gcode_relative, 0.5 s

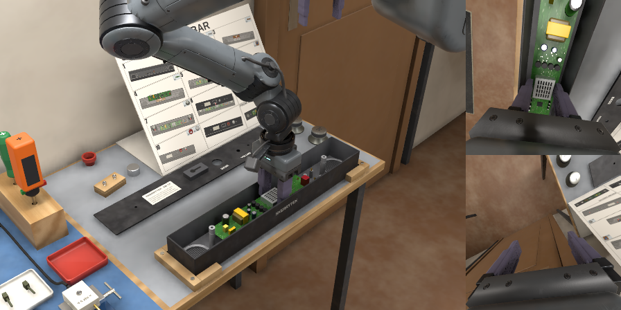R 580 -131 238, 0 0 -100, 0 100 0, 94. L 207 213 41, 0 0 -100, 96 29 0, 42. Base. Camera -614 724 835, 73 -37 -58, -45 -89 0

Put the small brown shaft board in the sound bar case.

T2 G91 G1 X0.8 Y-0.4 Z17.1
